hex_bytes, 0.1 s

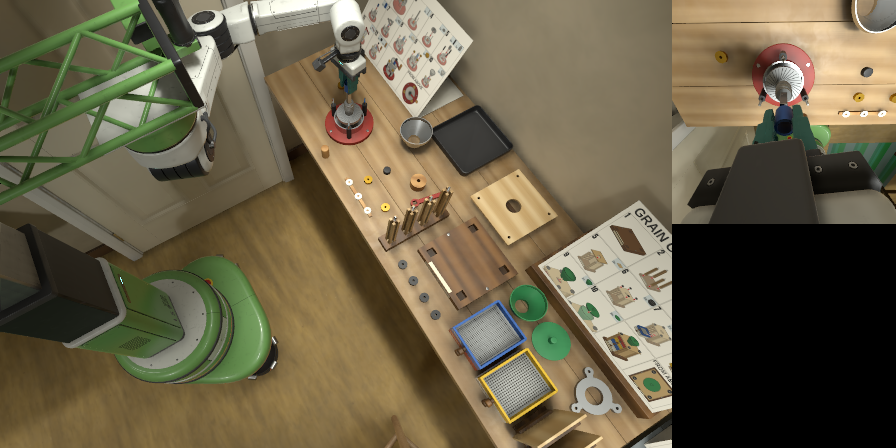R -5 1006 826, 0 100 0, 64 0 -77, 24. Base. Camera 1203, -4 93 37, 100 4 0

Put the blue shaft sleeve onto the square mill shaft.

801800832800800800FF5800800800
